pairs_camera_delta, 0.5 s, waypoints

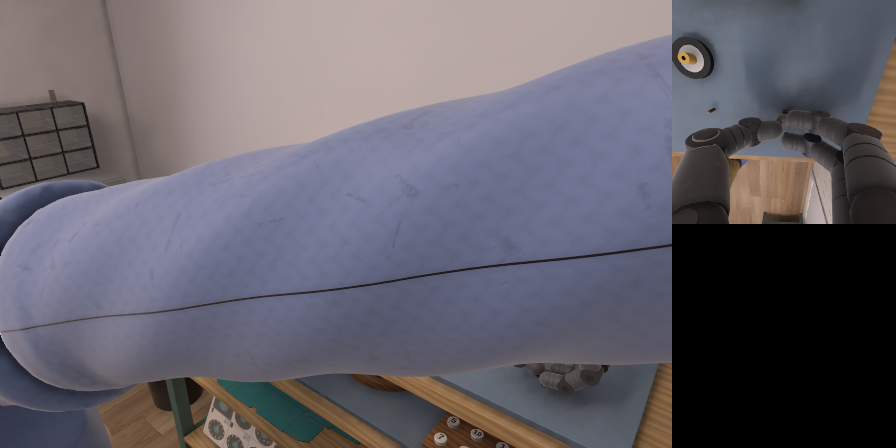R 302 221 670, 2 92 39, 75 24 -61, 1, tips 0 -14 158, 15 12 160, -15 8 159. Base. Camera 506, -3 -92 -39

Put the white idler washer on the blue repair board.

position x=+2 y=+7 z=+3 rotation rx=+0.0 ry=+0.0 rz=+0.0 grip=-1 thumb thumb_x=+0 thumb_y=+2 thumb_z=-1 index index_x=+0 index_y=-2 index_z=-1 middle middle_x=+0 middle_y=+1 middle_z=+0 | base forward=+0 left=+0 turn_left=+0.0
